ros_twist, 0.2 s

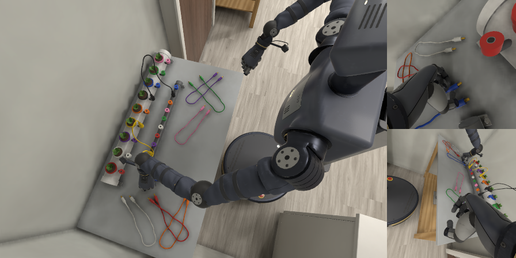R 308 -280 140, 0 0 -100, 34 94 0, 12, tips 18 28 107, 18 66 108, 6 44 74, -10 41 66, -21 39 60. L 564 430 0, 5 -22 -97, 22 -95 22, 11, tips 17 -28 106, 18 -65 107, 6 -43 75, -10 -40 66, -21 -39 59. Base. Camera 251 413 1106, 19 -28 -94, -90 -42 -5

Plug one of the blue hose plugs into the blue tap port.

right_twist: {linear: {x: 0.000, y: 0.000, z: 0.000}, angular: {x: 0.00, y: 0.00, z: 0.00}}
right_gripper: {position: 0.011}
right_thumb: {thumb_x: 0.000, thumb_y: 0.000, thumb_z: 0.000}
right_index: {index_x: 0.000, index_y: 0.000, index_z: 0.000}
right_middle: {middle_x: 0.000, middle_y: 0.000, middle_z: 0.000}
right_ring: {ring_x: 0.000, ring_y: 0.000, ring_z: 0.000}
right_little: {little_x: 0.000, little_y: 0.000, little_z: 0.000}
left_twist: {linear: {x: 0.000, y: -0.001, z: -0.005}, angular: {x: 0.00, y: 0.00, z: 0.00}}
left_gripper: {position: 0.011}
left_thumb: {thumb_x: 0.000, thumb_y: 0.000, thumb_z: 0.000}
left_index: {index_x: 0.000, index_y: 0.000, index_z: 0.000}
left_middle: {middle_x: 0.000, middle_y: 0.000, middle_z: 0.000}
left_ring: {ring_x: 0.000, ring_y: 0.000, ring_z: 0.000}
left_little: {little_x: 0.000, little_y: 0.000, little_z: 0.000}
cmd_vel: {linear: {x: 0.000, y: 0.000}, angular: {z: 0.00}}
